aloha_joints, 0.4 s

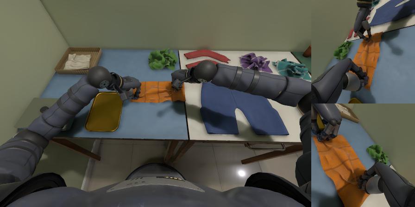R joints 71 45 -86 111 48 -57 45, 532 -103 18, 1 1 -100, 87 49 2, 0, tips 14 37 126, 24 51 126, 5 51 127, -10 43 56, -22 42 51. L joints 34 36 -41 118 48 -77 9, 478 98 19, 0 0 -100, -70 71 0, 0, tips 15 -41 125, 23 -48 125, 6 -50 126, -11 -43 56, -22 -42 51. Torso joints 618. Base. Head 0 57. Camera 119 0 516, 54 0 -84, 0 -100 0
[0.592, 0.630, -0.717, 2.062, 0.834, -1.348, 0.154, 0.00, 0.015, -0.041, 0.125, 0.023, -0.048, 0.125, 0.006, -0.050, 0.126, -0.011, -0.043, 0.056, -0.022, -0.042, 0.051, 1.231, 0.788, -1.496, 1.941, 0.836, -0.988, 0.790, 0.00, 0.014, 0.037, 0.126, 0.024, 0.051, 0.126, 0.005, 0.051, 0.127, -0.010, 0.043, 0.056, -0.022, 0.042, 0.051, 0.618, 0.000, 0.000, 0.000, -0.001, 1.000]

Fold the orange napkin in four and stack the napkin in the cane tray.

[0.593, 0.630, -0.717, 2.062, 0.834, -1.349, 0.154, 0.00, 0.016, -0.052, 0.120, 0.022, -0.044, 0.123, 0.006, -0.044, 0.123, -0.011, -0.044, 0.055, -0.022, -0.042, 0.051, 1.225, 0.798, -1.497, 1.955, 0.828, -0.991, 0.796, 0.13, 0.015, 0.025, 0.125, 0.025, 0.070, 0.127, 0.007, 0.070, 0.127, -0.010, 0.041, 0.062, -0.021, 0.041, 0.054, 0.618, 0.000, 0.000, 0.000, -0.001, 0.999]
